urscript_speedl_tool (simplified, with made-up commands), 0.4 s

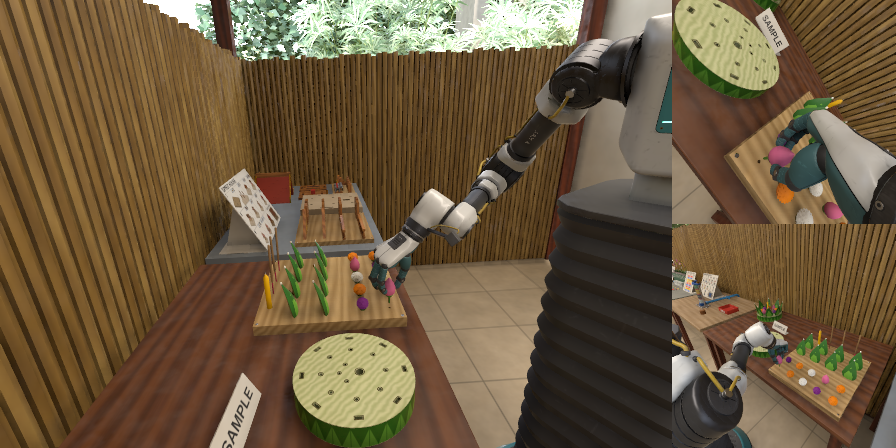R 117 426 726, -7 98 16, -92 -1 -38, 25, tips 15 26 124, 24 66 125, 6 67 125, -10 42 56, -22 42 51. Base. Camera 493, -1 33 94, 100 4 0

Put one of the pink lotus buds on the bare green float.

speedl(in_tool([0.118, 0.095, -0.086, -0.09, -0.03, -0.46]), a=5)
rq_move(227)
set_thumb([0.000, 0.000, 0.000])
set_index([0.000, 0.000, 0.000])
set_middle([0.000, 0.000, 0.000])
set_ring([0.000, 0.000, 0.000])
set_little([0.000, 0.000, 0.000])
set_base([0.000, 0.000, 0.000])
